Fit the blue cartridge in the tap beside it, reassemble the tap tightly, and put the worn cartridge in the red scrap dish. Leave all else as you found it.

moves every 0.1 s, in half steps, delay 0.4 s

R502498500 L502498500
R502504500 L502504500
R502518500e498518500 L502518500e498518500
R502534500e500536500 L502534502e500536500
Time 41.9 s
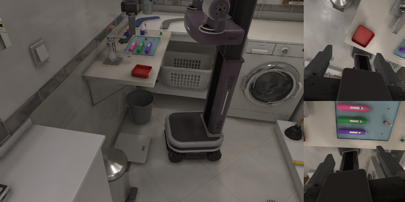C538 R493586602500600500494500600094e549488611 L479588505500600501495499600094e539496514

R502542500e500544500 L502542502e500544500
R502542502e500542500 L502540500e500542500
R504532502e504538500 L504532500e502538500
R504514500e504522500 L504516500e504522500
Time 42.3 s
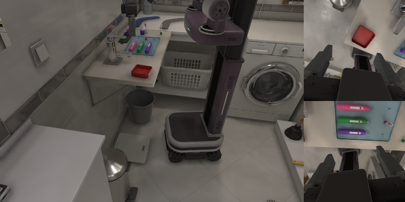C538 R493590601500600500494500600094e549492610 L479592505501600501495499600094e538500514

hold
hold
hold
hold
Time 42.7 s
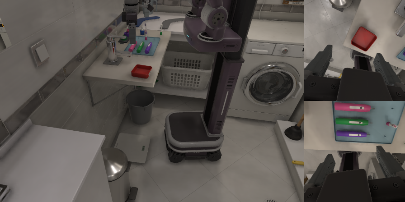C538 R493597602501600500494500600094e549499611 L479599505501600501495499600094e538506514

hold
B503505495
B508515485
B515527472
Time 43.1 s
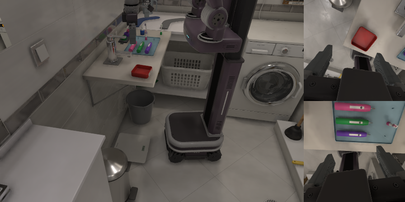C538 R493597602500600500494500600094e549500611 L479599505500600501495499600094e539507514

B521538461
B526546454
B530551448
B532553445
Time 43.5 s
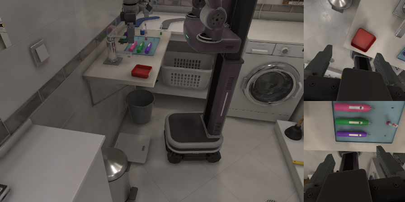C538 R493597602500600499497501600094e549500609 L476599505500600500498500600094e536507512

B531553445
B528548450
B524542456
B519533466
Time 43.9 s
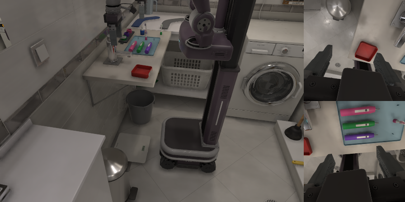C538 R487597593500600500512500599094e545500595 L457599500500600501512499599094e519507501

B512521478
L506494506 B505510490
R506500506
hold
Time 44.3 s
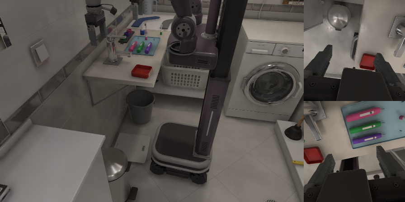C538 R480597587501600500526500597094e538500580 L437600500501600501526499596094e498507491

hold
hold
hold
hold
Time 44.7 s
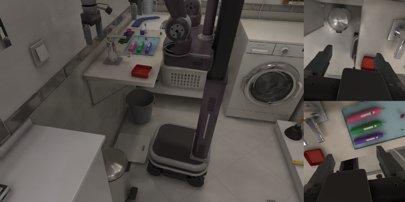C538 R479597587500600500528500596094e536499576 L434599501501600500529499596094e493507489

hold
hold
hold
R502504512500500500460 L506502513500500500476
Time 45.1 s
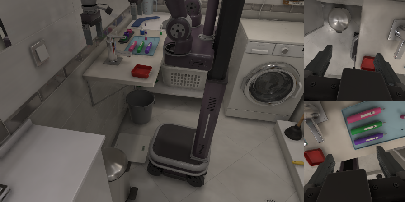C538 R479597587500600500528500596094e535500576 L433599501501600501529499596094e492507489

R503510528500500500460 L512504530500498500500
R505520553500498500464 L523508558500496500500
R507528578500496500500 L535514585500494500500
R506534601 L541518604501494502500
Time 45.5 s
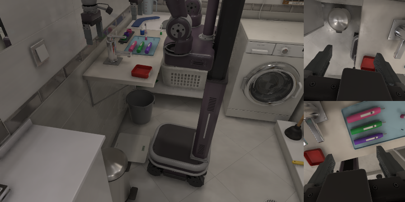C538 R479597587500600500528500596094e535500576 L434599501501600501529499596094e492507489

R508540613503496501500 L545520616501494502500
R509544617503496501500 L547522622500494500500
R509544617502496499500 L548522619502492499500
R507542618502496499500 L545520610503492501500
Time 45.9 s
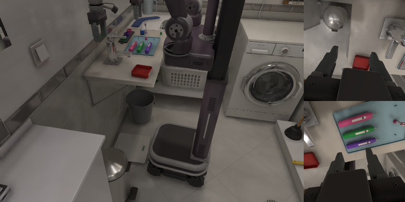C538 R480602600500600499527501596050e532501581 L439602515500600500526500597070e494507494

R507542616503496501500 L538516595502494499500
R509542615503496501500 L527510569502496499500
R509540615504496501500 L518506541
R506540614504496501500 L510502518
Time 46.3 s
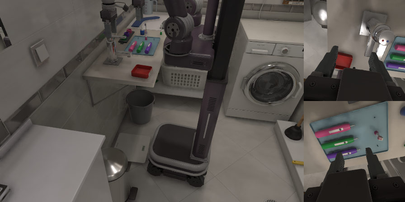C538 R481612625501600498524501597050e525507594 L448607540500600499521501598070e495510506

R505540612504496501500
R507538603503496501500
R507532590
R505522566503498501500
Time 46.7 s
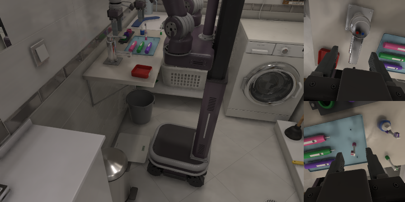C538 R482621650500600499521501598050e520518610 L453609553500600499518501598070e496513514

R502512539
R501504516
hold
R501496497502500499500
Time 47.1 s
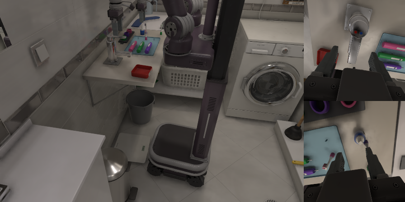C538 R483630673500600498518502598050e518534626 L453609554500600500518500598070e496513514

hold
hold
hold
R501496497
